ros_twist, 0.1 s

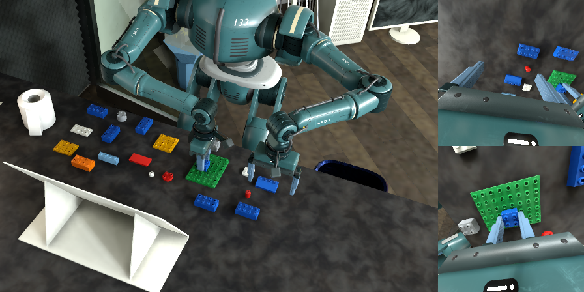R 384 59 27, 0 0 -100, 100 0 0, 30. L 464 295 125, 0 0 -100, 0 -100 0, 110. Base. Camera 1390 462 1169, -67 -24 -70, -37 93 4

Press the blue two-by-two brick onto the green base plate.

right_twist: {linear: {x: 0.000, y: -0.001, z: 0.010}, angular: {x: 0.00, y: 0.00, z: 0.00}}
right_gripper: {position: 0.042}
left_twist: {linear: {x: 0.000, y: 0.000, z: 0.000}, angular: {x: 0.00, y: 0.00, z: 0.00}}
left_gripper: {position: 0.110}
cmd_vel: {linear: {x: 0.000, y: 0.000}, angular: {z: 0.00}}
